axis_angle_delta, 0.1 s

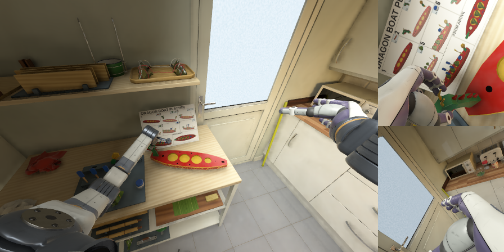R 540 -111 609, 71 62 -33, 67 -75 1, 96, tips 15 -12 123, 21 106 124, 4 106 125, -13 107 122, -28 104 102. L 607 504 143, -12 31 -94, -95 -30 2, 37, tips 15 -21 124, 23 -73 126, 6 -73 125, -10 -41 63, -22 -40 57. Base. Head 24 38. Camera 129 35 793, 72 32 -62, 40 -91 0

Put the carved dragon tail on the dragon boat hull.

right position: 0.0 0.0 0.0
left position: -0.4 0.2 3.3; rotation: -0.76 -0.33 0.55 1.8; gripper: 3.7; thumb: 0.0 0.0 0.0; index: 0.0 -0.1 0.0; middle: 0.0 -0.1 0.0; ring: 0.0 -0.1 0.2; little: 0.1 0.0 0.2
base: 0.0 0.0 0.0
